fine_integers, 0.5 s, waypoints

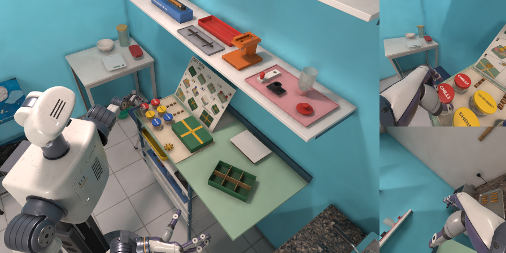R 500 -82 428, 50 86 3, 86 -50 8, 96, tips 15 -12 123, 21 106 124, 4 106 125, -13 107 122, -28 104 102. L 14 747 71, 57 31 -76, 47 -88 0, 44, tips 15 -6 124, 15 -87 125, 6 -43 74, -10 -40 66, -21 -39 59. Camera 562 -422 1248, -14 66 -74, 98 22 1
50046,-8225,42843,-15369,-9706,-16612,9600,1494,-1202,12307,2112,10564,12424,395,10632,12533,-1255,10668,12163,-2814,10436,10223,1445,74731,7097,-27145,-6787,-9944,4394,1495,-634,12408,1488,-8709,12506,604,-4347,7404,-951,-4021,6640,-2143,-3915,5946

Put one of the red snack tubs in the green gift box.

50039,-8218,42849,-15367,-9708,-16613,9600,1492,-1201,12307,2112,10562,12425,393,10631,12533,-1256,10666,12164,-2815,10434,10224,1443,74733,6297,-27147,-6791,-9940,3509,1495,-1234,12408,1488,-8109,12506,605,-4348,7414,-952,-4024,6654,-2121,-3915,5976
